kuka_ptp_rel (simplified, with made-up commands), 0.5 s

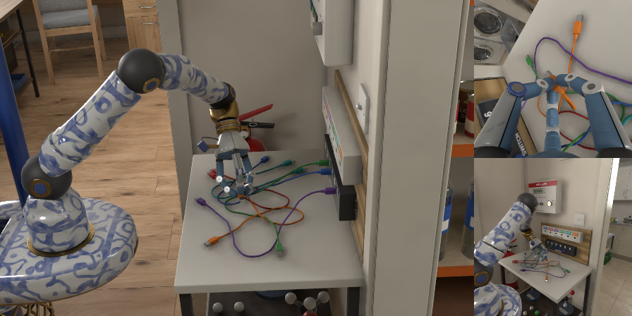R joints 0 42 47 100 117 -88 146, 494 99 954, 16 -65 -75, -20 72 -67, 6, tips 0 -6 145, 12 6 146, -13 6 146. Torso joints 514. Base. Camera 553 -1216 1763, -4 88 -48, 100 1 -6

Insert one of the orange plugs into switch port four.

PTP_REL {A1 3.63, A2 -4.71, A3 2.66, A4 6.42, A5 -13.42, A6 13.25, A7 -17.48}
GRIP(0.0)
SET_middle({middle_x 0.1, middle_y 1.1, middle_z 0.0})
